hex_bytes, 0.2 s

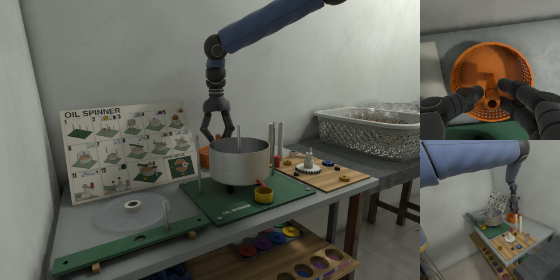R 21 251 961, 0 100 0, 96 1 29, 19, tips 0 -21 177, 15 20 178, -15 21 178. Base. Camera 353, -1 25 97, 100 4 0

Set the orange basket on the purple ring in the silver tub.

800800800800800800ED48008248008007DE8008007E6800800800800
